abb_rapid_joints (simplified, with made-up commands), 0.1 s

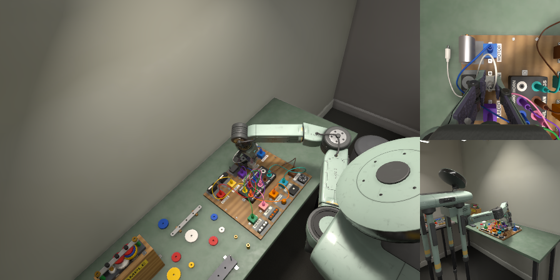R joints 71 105 -86 106 -89 100 -55, 685 -210 66, 0 -30 -95, -100 1 0, 18. Torso joints 582. Base. Camera 157 437 1129, 53 -42 -73, -72 -68 -14
MoveAbsJ [71.0,104.5,-86.0,106.1,-89.3,99.9,-55.1], v10, fine, tool0;
g_MoveTo 17.5;
Set_torso [582.2];
Set_base [0.0,0.0,0.0];

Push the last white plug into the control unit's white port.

MoveAbsJ [70.9,104.8,-85.7,105.9,-88.9,100.2,-55.2], v20, fine, tool0;
g_MoveTo 26.4;
Set_base [-0.2,0.0,0.0];
